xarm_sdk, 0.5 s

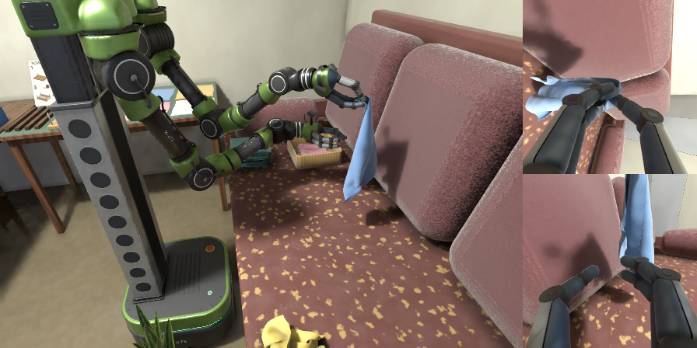R 697 -107 944, 65 -76 0, -76 -65 0, 30, tips 0 -24 146, 12 23 147, -12 23 147. L 703 -227 1127, 82 -37 -44, 20 -53 83, 0, tips 0 5 145, 12 -2 147, -12 1 146. Base. Camera 322 -1043 1454, 9 83 -55, 99 -14 -5
right.set_servo_cartesian([697.0, -107.2, 944.0, -154.2, -89.7, -74.9])
right.set_gripper_position(202)
right.move_thumb(0.0, -24.1, 145.5)
right.move_index(11.5, 23.2, 146.7)
right.move_middle(-11.5, 22.8, 146.7)
left.set_servo_cartesian([702.7, -227.2, 1127.2, 118.0, -20.7, 54.8])
left.set_gripper_position(0)
left.move_thumb(0.0, 4.6, 144.8)
left.move_index(11.5, -1.6, 147.1)
left.move_middle(-11.5, 0.9, 145.9)
base.move(0.0, 0.0, 0.0)

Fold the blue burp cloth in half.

right.set_servo_cartesian([724.9, -145.1, 945.9, -58.6, -89.8, -178.4])
right.set_gripper_position(203)
right.move_thumb(0.0, -24.5, 145.5)
right.move_index(11.5, 23.3, 147.1)
right.move_middle(-11.5, 22.5, 146.9)
left.set_servo_cartesian([702.7, -227.2, 1127.4, 117.9, -20.6, 54.8])
left.move_thumb(0.0, -21.2, 128.7)
left.move_index(11.5, 20.2, 134.6)
left.move_middle(-11.5, 19.8, 134.5)
base.move(0.1, 0.0, 0.0)
